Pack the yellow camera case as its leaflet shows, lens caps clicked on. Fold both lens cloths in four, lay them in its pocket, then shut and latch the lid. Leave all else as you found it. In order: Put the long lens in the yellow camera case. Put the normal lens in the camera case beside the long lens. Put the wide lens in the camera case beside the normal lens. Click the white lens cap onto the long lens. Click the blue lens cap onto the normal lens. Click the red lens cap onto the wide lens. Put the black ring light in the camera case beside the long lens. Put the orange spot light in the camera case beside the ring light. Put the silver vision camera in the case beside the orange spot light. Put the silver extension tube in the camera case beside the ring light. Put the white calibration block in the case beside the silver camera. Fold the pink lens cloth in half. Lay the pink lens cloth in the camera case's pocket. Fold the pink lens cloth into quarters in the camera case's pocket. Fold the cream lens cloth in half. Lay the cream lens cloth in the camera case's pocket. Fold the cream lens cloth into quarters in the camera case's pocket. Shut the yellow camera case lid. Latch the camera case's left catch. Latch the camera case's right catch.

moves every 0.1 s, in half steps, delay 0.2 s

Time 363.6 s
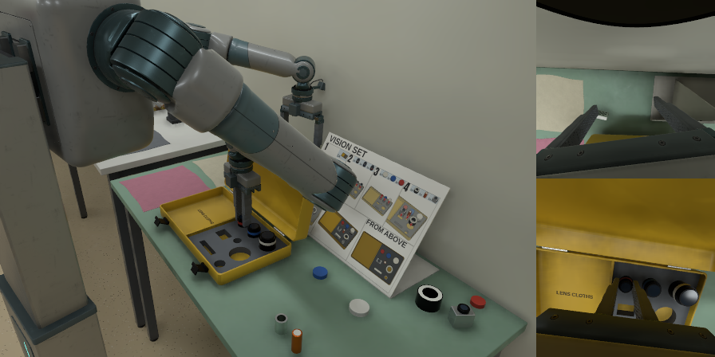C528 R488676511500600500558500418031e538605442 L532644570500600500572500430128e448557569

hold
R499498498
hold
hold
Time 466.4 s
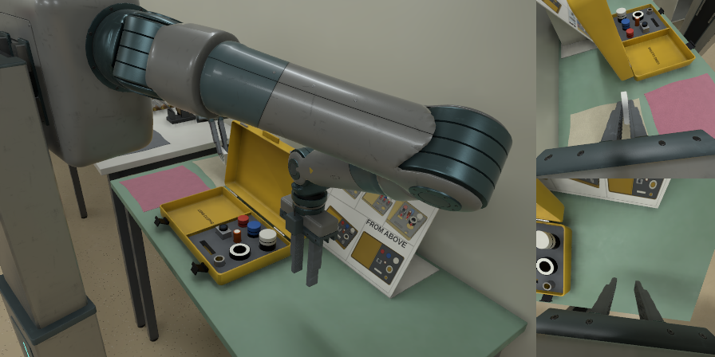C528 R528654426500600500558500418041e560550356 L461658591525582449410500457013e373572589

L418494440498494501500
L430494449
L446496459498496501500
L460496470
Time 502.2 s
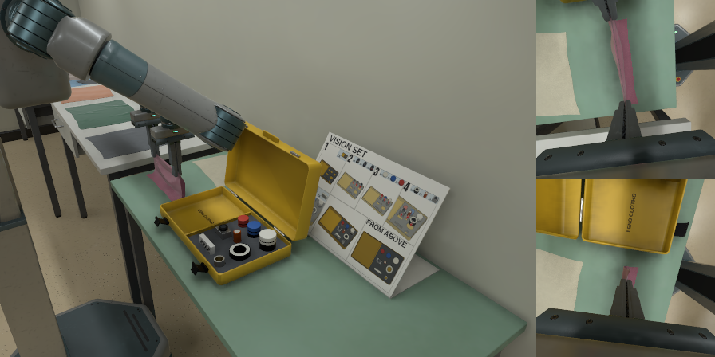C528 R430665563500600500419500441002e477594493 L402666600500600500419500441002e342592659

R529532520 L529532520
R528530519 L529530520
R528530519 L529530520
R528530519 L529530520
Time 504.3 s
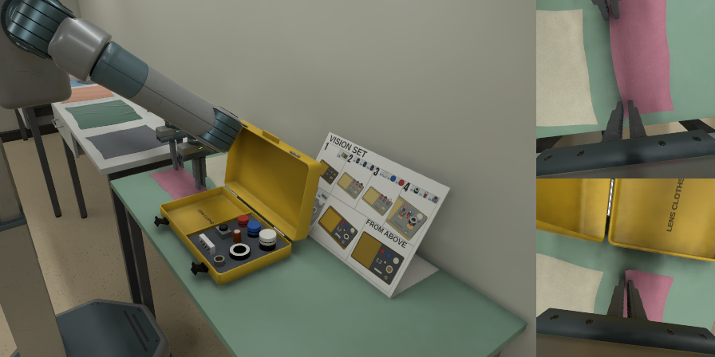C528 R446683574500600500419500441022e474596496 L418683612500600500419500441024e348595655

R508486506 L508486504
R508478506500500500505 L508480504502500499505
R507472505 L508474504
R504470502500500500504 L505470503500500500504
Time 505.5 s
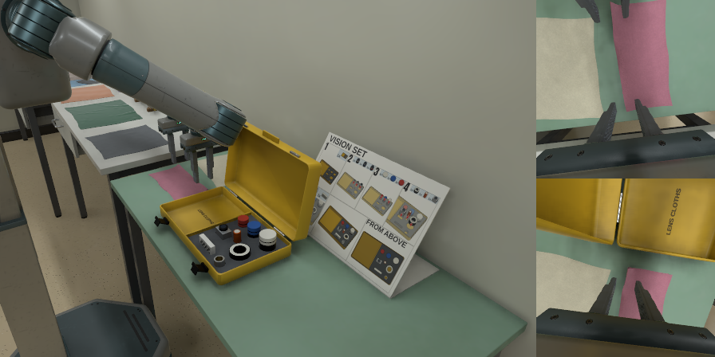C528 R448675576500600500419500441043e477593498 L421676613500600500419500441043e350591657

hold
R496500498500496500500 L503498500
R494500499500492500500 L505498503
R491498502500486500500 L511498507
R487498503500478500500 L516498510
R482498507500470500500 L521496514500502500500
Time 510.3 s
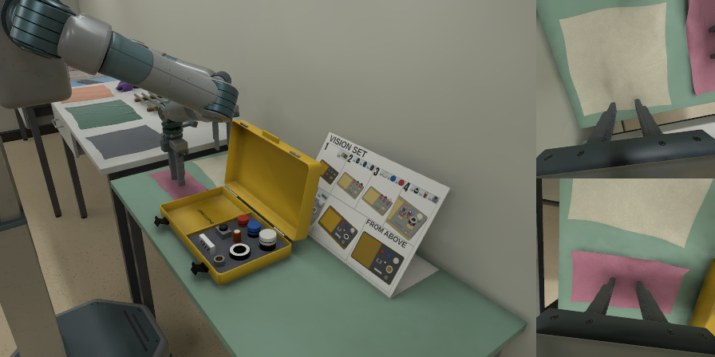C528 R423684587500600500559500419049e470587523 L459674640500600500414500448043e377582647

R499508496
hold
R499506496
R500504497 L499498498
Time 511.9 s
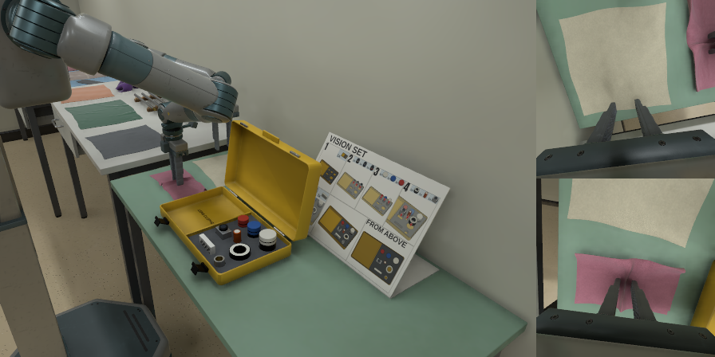C528 R423684587500600500559500419025e470587523 L459674640500600500414500448043e377582647

R500504497500500500490
R499504496500500500490
R499504496500500500504
hold
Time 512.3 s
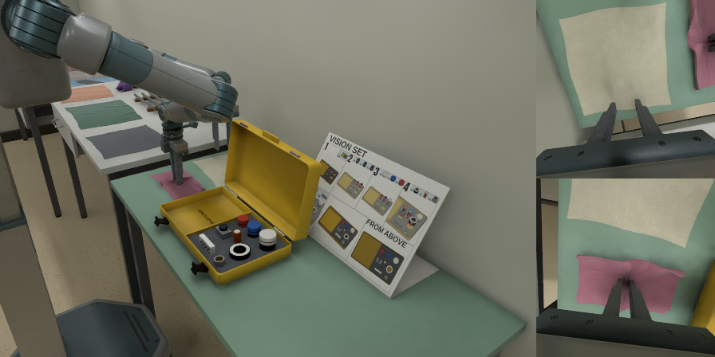C528 R423684587500600500559500419016e470587523 L459674640500600500414500448043e377582647

R497504497500500500490
R499504496500500500490
hold
hold
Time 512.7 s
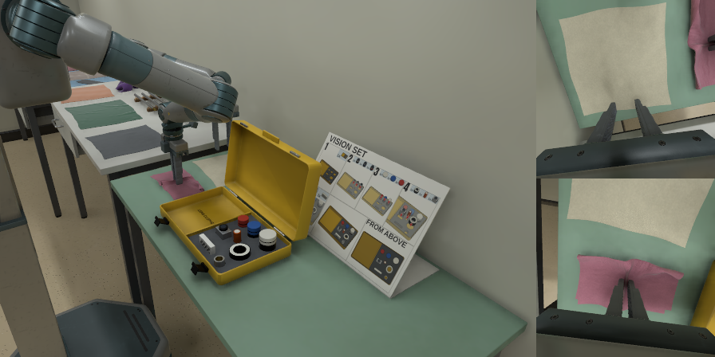C528 R423684587500600500559500419010e470587523 L459674640500600500414500448043e377582647

R497504497500500500495
R497504497500500500495
hold
hold
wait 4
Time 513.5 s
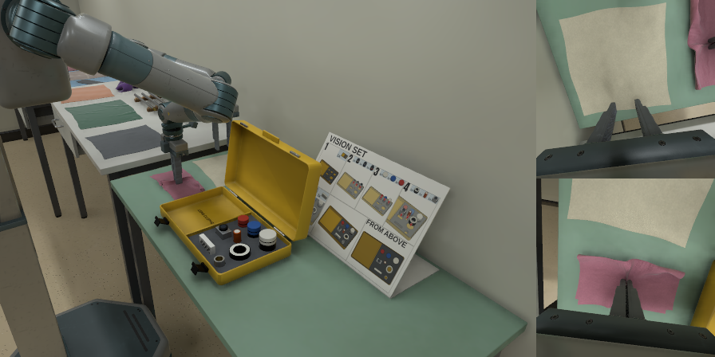C528 R423684587500600500559500419002e470587523 L459674640500600500414500448043e377582647

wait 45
R499502496
R499500496
hold
hold
hold
hold
R499498498
R499494498
R499490498
R499484498
R499478498
R499474498
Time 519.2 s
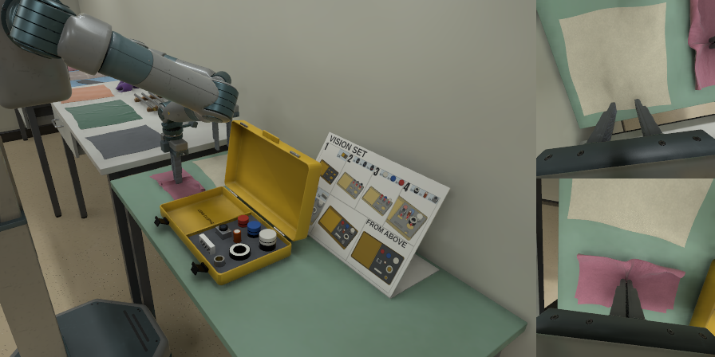C528 R423683586500600500559500419002e471586522 L459674640500600500414500448043e377582647

R499474498
R499476498
R500482500
R499486498
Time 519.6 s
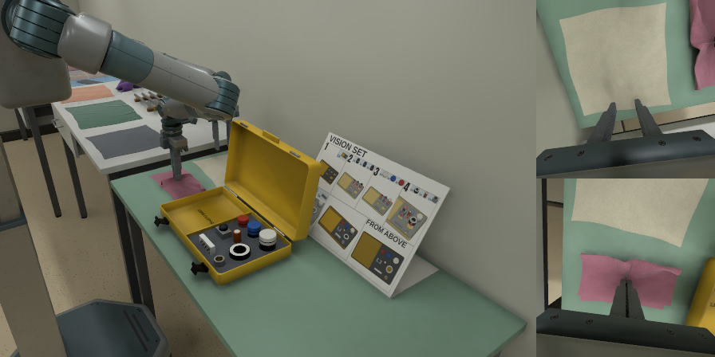C528 R423680586500600500559500419002e472585523 L459674640500600500414500448043e377582647

R499492498
hold
hold
hold
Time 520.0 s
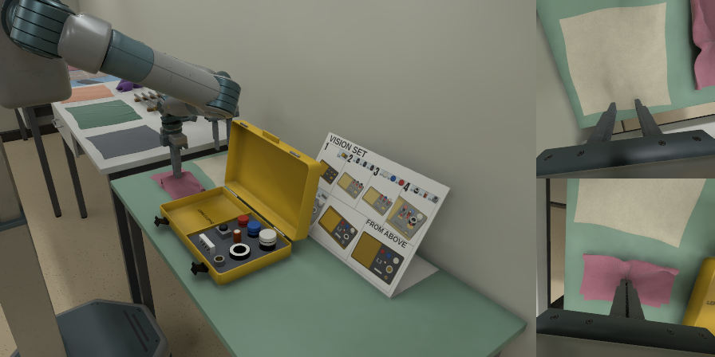C528 R423678587500600500559500419002e472584523 L459674640500600500414500448043e377582647

R499502498
R499506498
R499512498
R499518498
R499522498
R499524498
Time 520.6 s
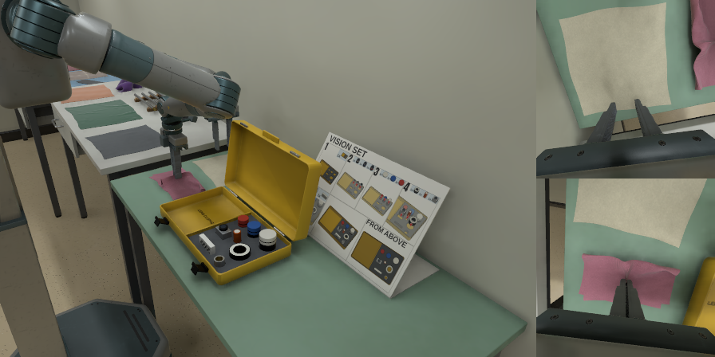C528 R423679587500600500559500419002e472585523 L459674640500600500414500448043e377582647

R499520498
R499516498
hold
hold
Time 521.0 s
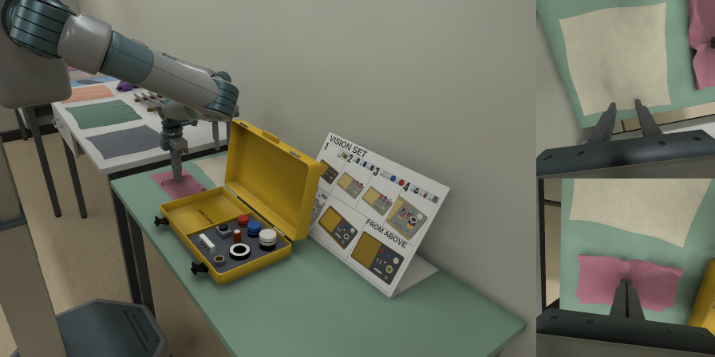C528 R423683587500600500559500419002e471586523 L459674640500600500414500448043e377582647

hold
hold
hold
R500500497
R500502497
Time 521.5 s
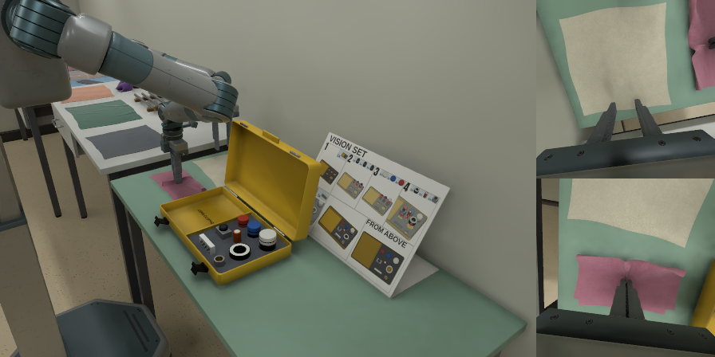C528 R423684587500600500559500419002e470587523 L459674640500600500414500448043e377582647

R500504497
R499504498500500500512
hold
hold
R499500496
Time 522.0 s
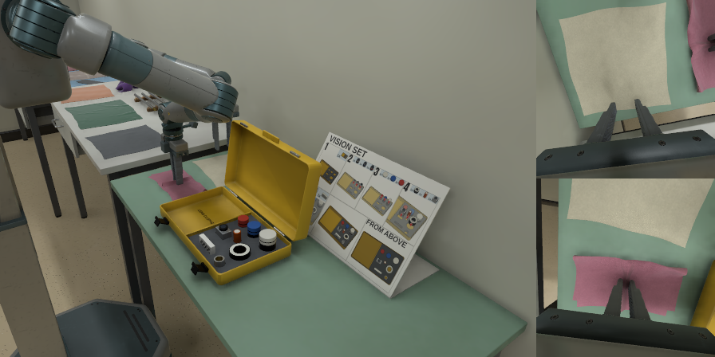C528 R423684587500600500559500419014e470587523 L459674640500600500414500448043e377582647

R499498496500500500514
hold
R499500498500500500515
R499502498
R499502498500500500512
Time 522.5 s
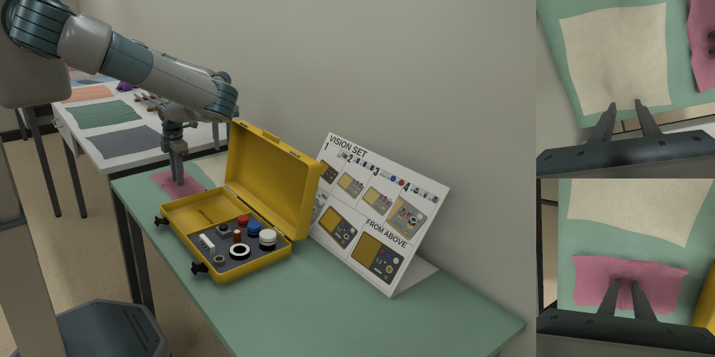C528 R423684587500600500559500419041e470587522 L459674640500600500414500448043e377582647

hold
hold
hold
R499498498
R499494498
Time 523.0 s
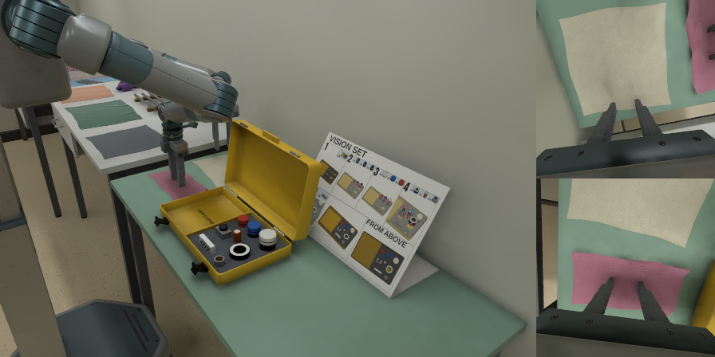C528 R423684587500600500559500419054e470587523 L459674640500600500414500448043e377582647

R499488498
R499480498
R499476498
R499474498
R499478498
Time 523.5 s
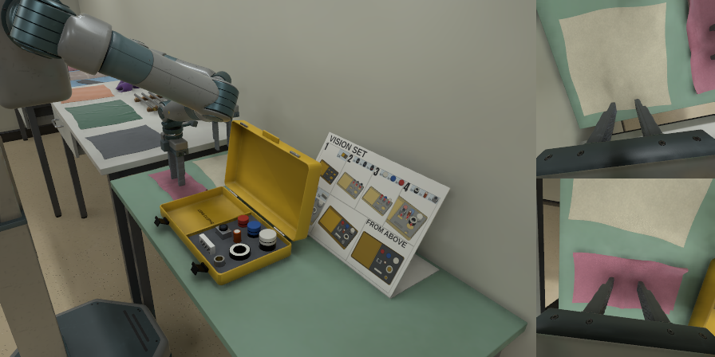C528 R423683587500600500559500419054e471586523 L459674640500600500414500448043e377582647

R499482498
hold
hold
hold
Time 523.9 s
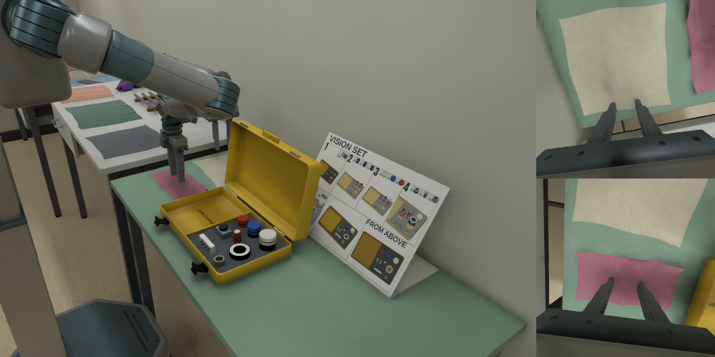C528 R423679587500600500559500419054e472584523 L459674640500600500414500448043e377582647

hold
R503498500500500500503
R507498502500500500508
R512498506
R518498509500500500508
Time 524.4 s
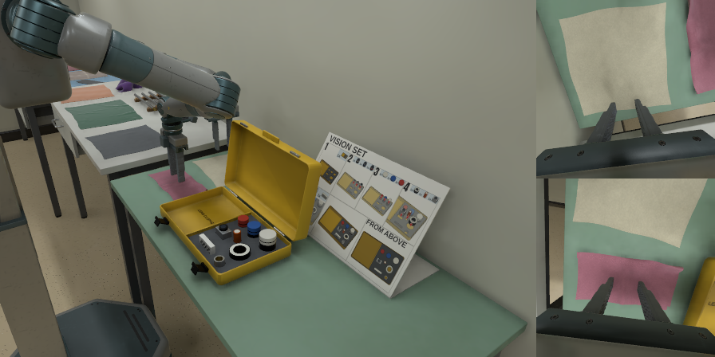C528 R424679587500600500559500419062e472584523 L459674640500600500414500448043e377582647

R524498514
R527498517500500500509
R531500519
R531502519502502499500
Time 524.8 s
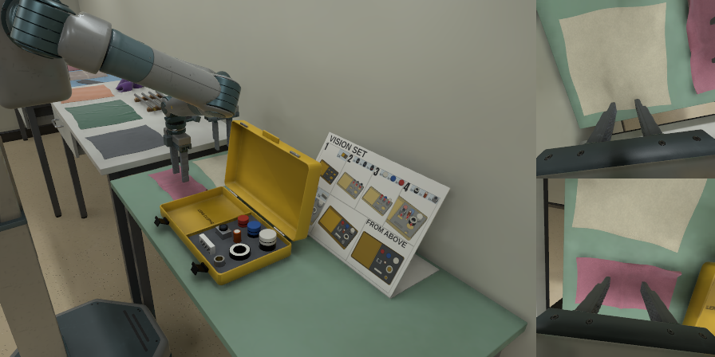C528 R427679589499600500559500419079e472583523 L459674640500600500414500448043e377582647

R525508515
R519514510
R509516505
R504514502
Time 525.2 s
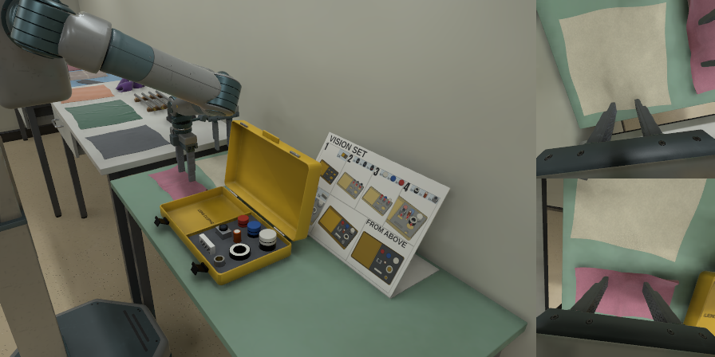C528 R431680592500600500558500419079e472583524 L459674640500600500414500448043e377582647

hold
hold
hold
hold
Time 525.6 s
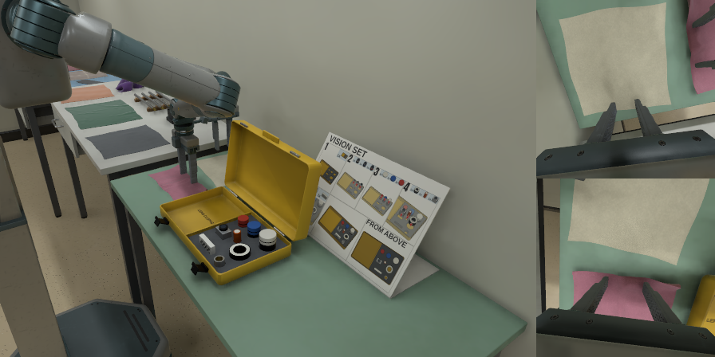C528 R432682592500600500558500419079e472584524 L459674640500600500414500448043e377582647

hold
R500500497
R500502497
hold
R499504498
hold
R499504498
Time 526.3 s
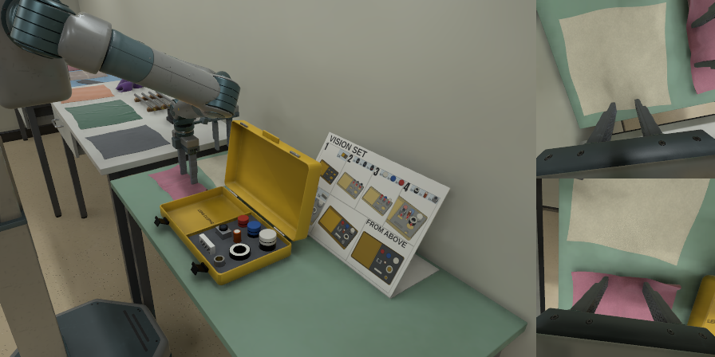C528 R432683592500600500558500419079e472584524 L459674640500600500414500448043e377582647

R499504498
R499504498
R499504498
R499502498500500500490
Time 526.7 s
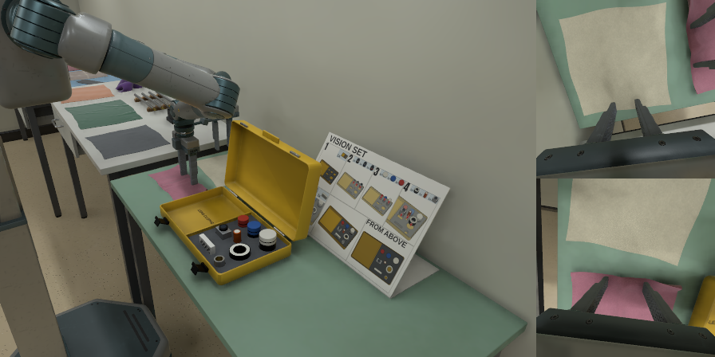C528 R432684592500600500558500419079e471584524 L459674640500600500414500448043e377582647

R499502498
hold
R499502498500500500497
hold
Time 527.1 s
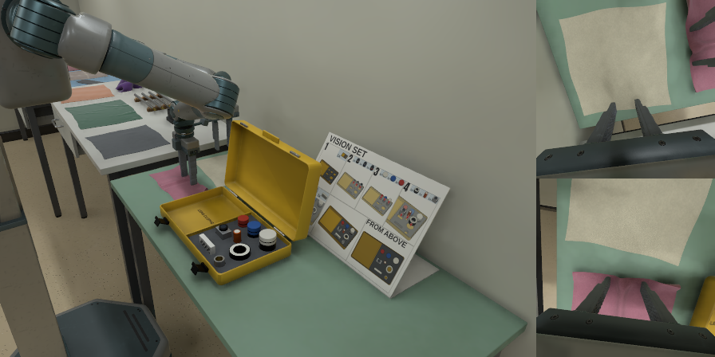C528 R432684592500600500558500419069e471585524 L459674640500600500414500448043e377582647

hold
R497500497500500500490
hold
hold
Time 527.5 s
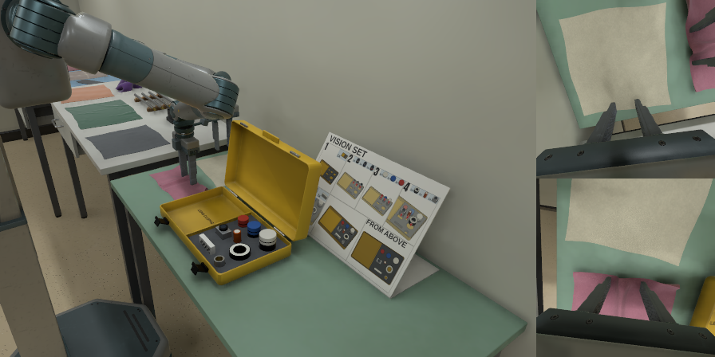C528 R432684592500600500558500419057e471585524 L459674640500600500414500448043e377582647

R500502497
R500502497500500500490
hold
R500500497500500500497
hold
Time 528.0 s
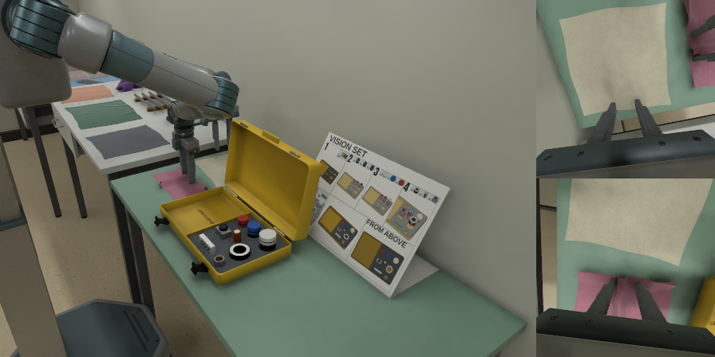C528 R432684592500600500558500419047e471585524 L459674640500600500414500448043e377582647

R500502497500500500490
hold
hold
R499500498
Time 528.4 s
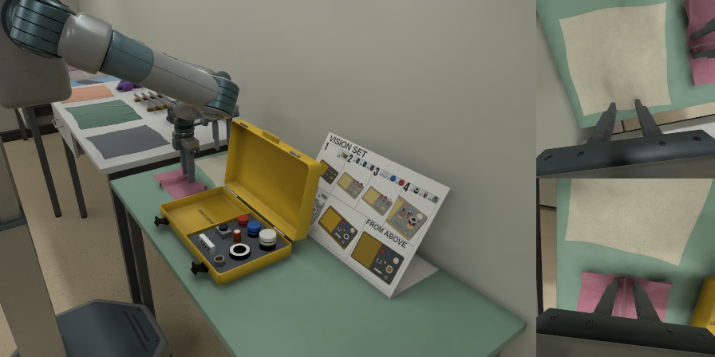C528 R432684592500600500558500419034e471585524 L459674640500600500414500448043e377582647

R499500498500500500490
hold
R499502498500500500497
hold
R499502498500500500490
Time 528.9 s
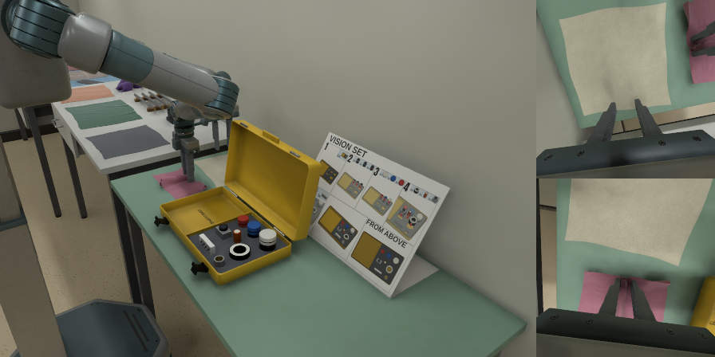C528 R432684592500600500558500419022e471585524 L459674640500600500414500448043e377582647

hold
hold
hold
R499500498500500500494
R499500498500500500494
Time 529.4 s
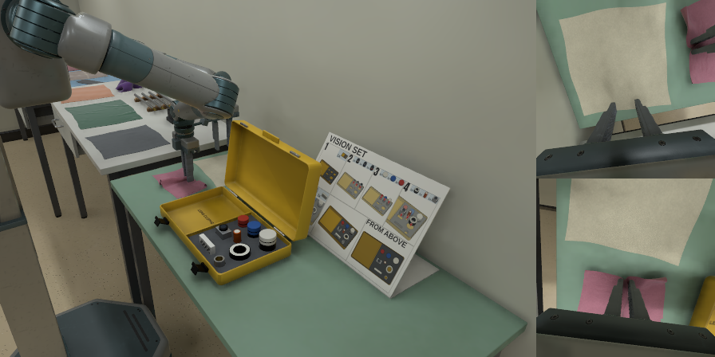C528 R432684592500600500558500419013e471585524 L459674640500600500414500448043e377582647

R500502497500500500495
hold
hold
hold
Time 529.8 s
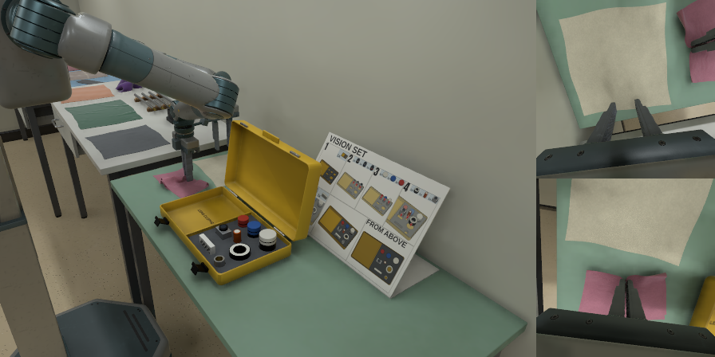C528 R432684592500600500558500419003e471585524 L459674640500600500414500448043e377582647

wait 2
R499498496
R499494496
R500486497
R500478497
R499468498
R499464498
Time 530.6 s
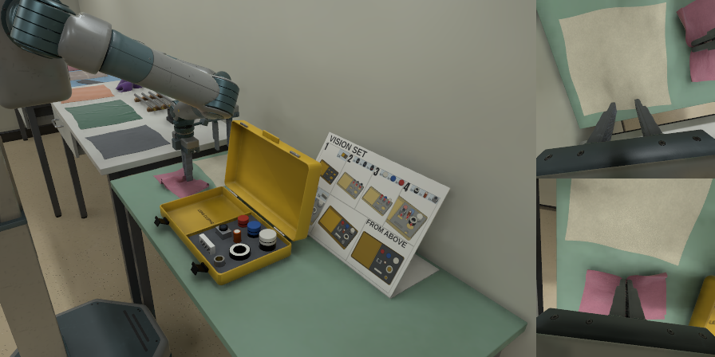C528 R432683592500600500558500419003e472584524 L459674640500600500414500448043e377582647

R499460498
R499458498
R499456498
R499458498
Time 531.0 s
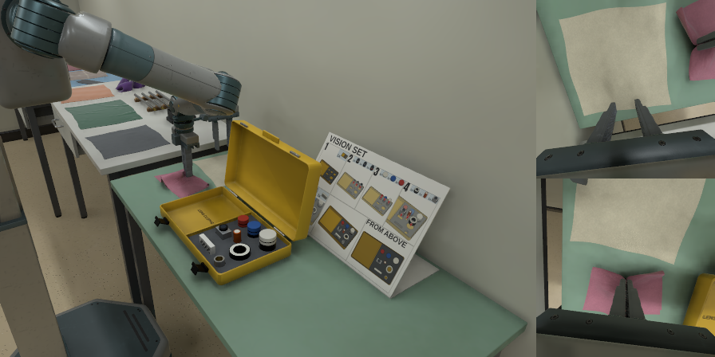C528 R432679592500600500558500419003e473582524 L459674640500600500414500448043e377582647

R499460498
R499466498
R499474498
R499482498
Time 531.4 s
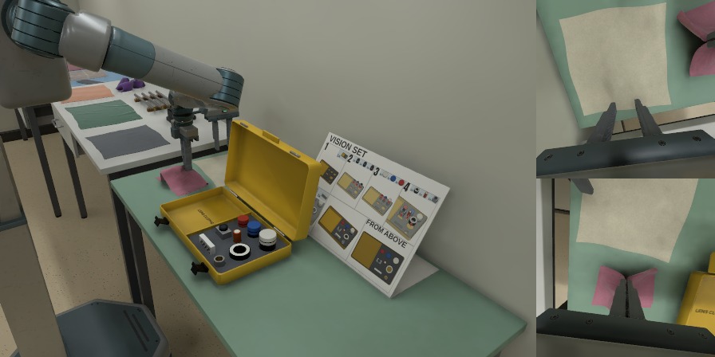C528 R432672592500600500558500419003e475577524 L459674640500600500414500448043e377582647

hold
hold
hold
hold
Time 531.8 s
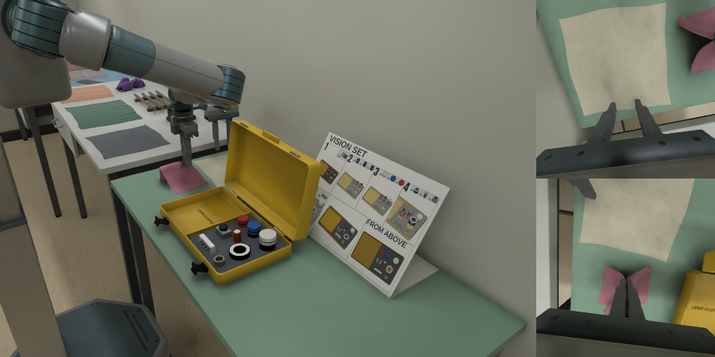C528 R432669592500600500558500419003e476576524 L459674640500600500414500448043e377582647

R499494496
R499488496
R499478493
R499470493
R500460490
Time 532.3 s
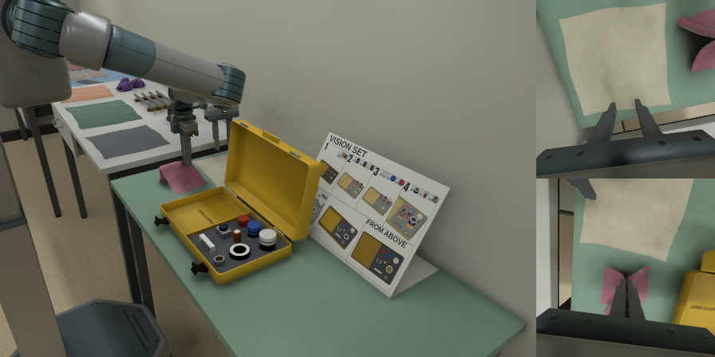C528 R432668592500600500558500419003e476576524 L459674640500600500414500448043e377582647

R501452489
R500446487
R500444487
R501444486
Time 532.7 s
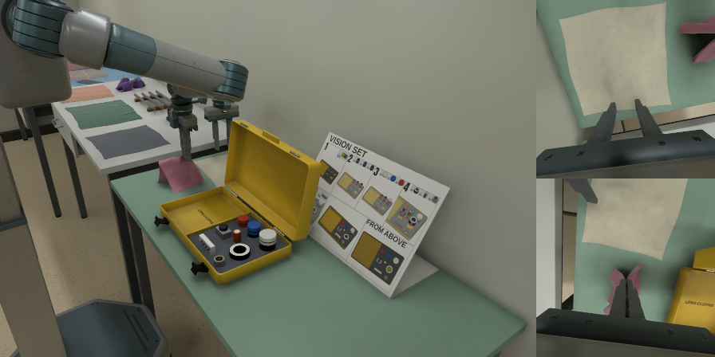C528 R432663591500600500558500419003e478573523 L459674640500600500414500448043e377582647

R500444484
R501444486
R500444487
R500448487
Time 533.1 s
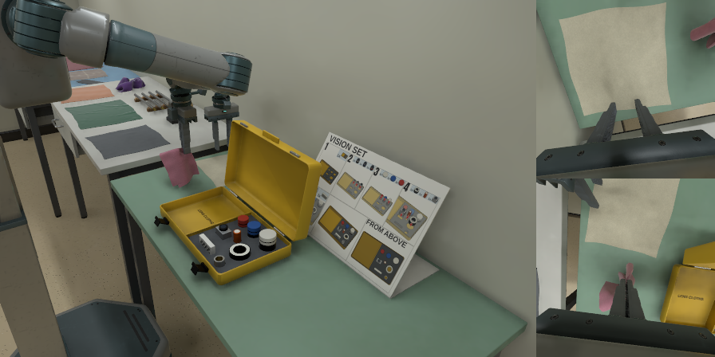C528 R433654589500600500558500419003e480568522 L459674640500600500414500448043e377582647

R500454490
R500466490
R499476493
R499486496
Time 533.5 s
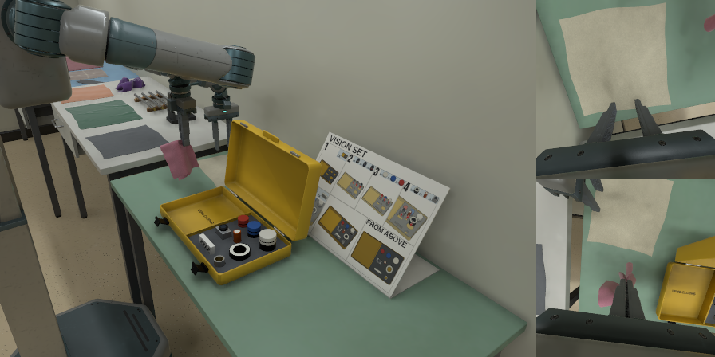C528 R433646587500600500558500419003e483563521 L459674640500600500414500448043e377582647

hold
hold
hold
hold
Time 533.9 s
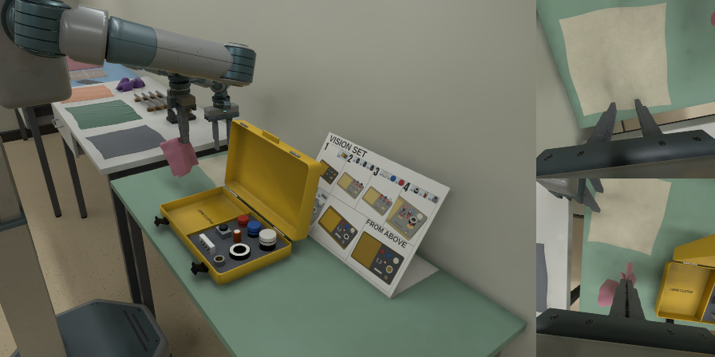C528 R433644587500600500558500419003e483562520 L459674640500600500414500448043e377582647

hold
hold
hold
hold
